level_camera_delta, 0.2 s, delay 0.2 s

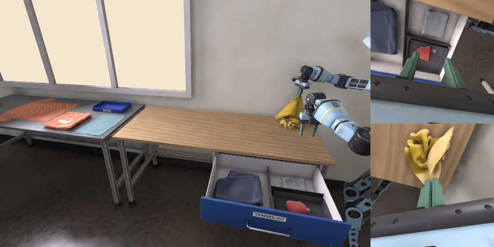R 929 593 1692, -7 100 3, -26 -5 97, 3. L 683 606 1070, 0 100 -1, 97 0 -25, 50. Base. Camera 1031, -1 44 90, 100 3 0

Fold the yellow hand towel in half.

R484445456507479503498 L500499500500500500500 B500500500
